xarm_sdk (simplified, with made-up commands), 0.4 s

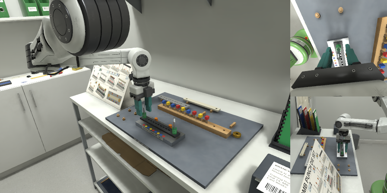R 599 204 79, 0 0 -100, 100 -1 0, 41. Base. Camera 169 -333 443, 58 71 -40, 75 -66 -7
arm.set_servo_cartesian([598.8, 204.1, 79.1, 179.8, -0.2, 89.6])
arm.set_gripper_position(371)
base.move(0.0, 0.0, 0.0)

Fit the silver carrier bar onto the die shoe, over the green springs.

arm.set_servo_cartesian([607.1, 205.3, 147.1, 179.8, -0.2, 89.6])
arm.set_gripper_position(450)
